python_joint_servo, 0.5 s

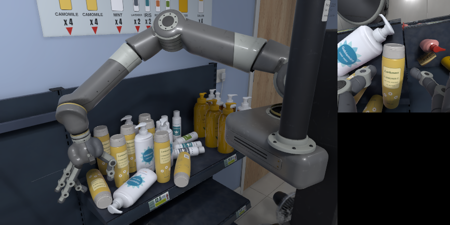R joints -37 67 37 76 -66 70 -27, 402 520 94, 1 -14 -99, -6 99 -14, 73, tips 0 -50 176, 30 120 161, 0 46 178, -30 125 157. Torso joints 892. Base. Camera -368 568 601, 86 -38 -33, -41 -91 -3
arm.servo_j([-0.639, 1.175, 0.640, 1.329, -1.144, 1.215, -0.478])
arm.gripper.move(0.073)
arm.move_thumb(0.000, -0.050, 0.176)
arm.move_index(0.030, 0.120, 0.161)
arm.move_middle(0.000, 0.046, 0.178)
arm.move_ring(-0.030, 0.125, 0.157)
torso.move(0.892)
base.move(0.000, 0.000, 0.000)

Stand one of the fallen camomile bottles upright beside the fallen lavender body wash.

arm.servo_j([-0.646, 1.244, 0.610, 1.314, -1.154, 1.144, -0.444])
arm.gripper.move(0.051)
arm.move_thumb(0.000, -0.038, 0.176)
arm.move_index(0.030, 0.124, 0.157)
arm.move_middle(0.000, 0.034, 0.178)
